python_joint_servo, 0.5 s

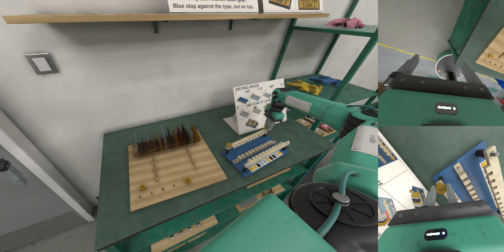R joints 66 84 -78 62 -86 79 96, 456 -807 87, 0 1 -100, -88 48 0, 27. L joints 98 55 -87 107 97 -98 53, 553 287 264, 0 0 -100, 0 -100 0, 110. Torso joints 627. Base. Head -32 38. Camera 128 -47 630, 67 -41 -62, -53 -85 0
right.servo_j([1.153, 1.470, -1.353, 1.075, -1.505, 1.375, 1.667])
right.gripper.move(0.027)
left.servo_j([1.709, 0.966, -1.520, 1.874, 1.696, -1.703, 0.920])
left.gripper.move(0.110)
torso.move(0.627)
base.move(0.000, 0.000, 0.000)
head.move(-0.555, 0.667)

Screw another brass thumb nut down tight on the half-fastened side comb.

right.servo_j([1.124, 1.469, -1.320, 1.073, -1.507, 1.379, 2.682])
right.gripper.move(0.037)
